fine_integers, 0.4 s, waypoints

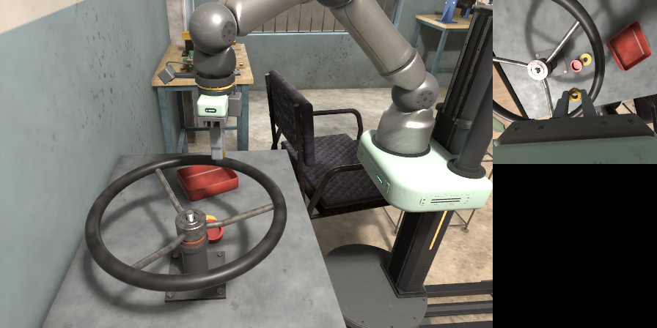R 577 273 255, 0 0 -100, -15 -99 0, 22. Base. Camera 566 852 589, -6 -84 -54, -100 8 0
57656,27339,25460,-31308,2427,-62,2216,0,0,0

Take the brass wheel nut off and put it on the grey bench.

51555,17395,22252,-31300,2789,-72,16,-18,-3,1
